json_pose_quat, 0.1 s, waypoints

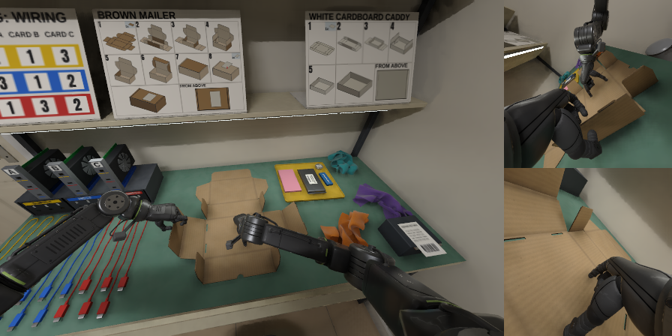R 478 -15 12, 3 1 -100, 96 27 3, 59, tips 13 -12 102, 13 82 106, 5 36 62, -8 34 55, -18 33 50. L 480 199 98, 3 -17 -98, -14 97 -18, 16, tips 14 -20 90, 14 -59 92, 5 -37 60, -8 -34 53, -18 -34 47. Base. Head -8 40. Camera 135 -11 629, 75 -11 -65, -14 -99 0
{"right": {"position": [0.478, -0.015, 0.012], "rotation": [0.007, 0.604, 0.797, 0.013], "gripper": 0.059, "thumb": [0.013, -0.012, 0.102], "index": [0.013, 0.082, 0.106], "middle": [0.005, 0.036, 0.062], "ring": [-0.008, 0.034, 0.055], "little": [-0.018, 0.033, 0.050]}, "left": {"position": [0.480, 0.199, 0.098], "rotation": [0.009, -0.073, 0.993, -0.088], "gripper": 0.016, "thumb": [0.014, -0.020, 0.090], "index": [0.014, -0.059, 0.092], "middle": [0.005, -0.037, 0.060], "ring": [-0.008, -0.034, 0.053], "little": [-0.018, -0.034, 0.047]}, "base": [0.000, 0.000, 0.000], "head": [-0.145, 0.703]}

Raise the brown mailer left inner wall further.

{"right": {"position": [0.478, -0.015, 0.003], "rotation": [0.012, 0.602, 0.798, 0.015], "gripper": 0.044, "thumb": [0.018, -0.005, 0.104], "index": [0.014, 0.076, 0.107], "ring": [-0.008, 0.033, 0.055]}, "left": {"position": [0.482, 0.200, 0.098], "rotation": [0.008, -0.073, 0.993, -0.089], "middle": [0.005, -0.037, 0.062], "ring": [-0.008, -0.034, 0.056], "little": [-0.017, -0.033, 0.050]}}
